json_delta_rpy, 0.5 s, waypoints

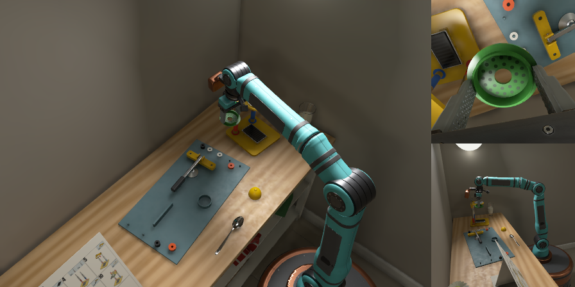R 693 88 271, 9 3 -100, -17 99 2, 70. Base. Camera -181 640 1347, 56 -31 -77, -49 -87 0

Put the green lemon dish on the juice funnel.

{"arm": {"position": {"x": 35.2, "y": -148.5, "z": 33.7}, "rotation": {"roll": -1.4, "pitch": 4.4, "yaw": -11.4}, "grip": 0.52}, "base": {"forward": -0.1, "left": -0.2, "turn_left": 0.0}}
